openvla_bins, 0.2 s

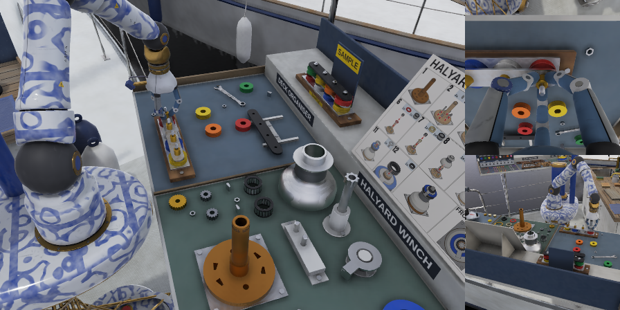R -213 -133 1139, -1 75 66, 22 -64 74, 13, tips 0 -14 146, 11 6 146, -14 8 146. Base. Camera 1577, 1 -75 -66

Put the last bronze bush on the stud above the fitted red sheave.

128 128 127 128 122 123 0 128 126 129 131 130 130 125 129 130 128 128 128
